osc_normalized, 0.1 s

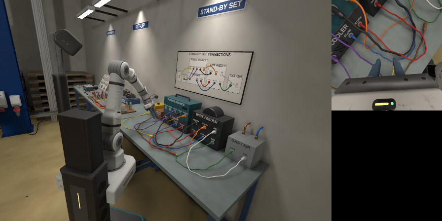R 492 -135 176, 3 -49 -87, -100 -5 -1, 35. Base. Camera -637 -457 616, 93 19 -31, 23 -97 7

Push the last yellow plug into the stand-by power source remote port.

[-0.059, 0.013, -0.112, 0.002, 0.006, -0.114, 0.37, 0.000, 0.000, 0.000]
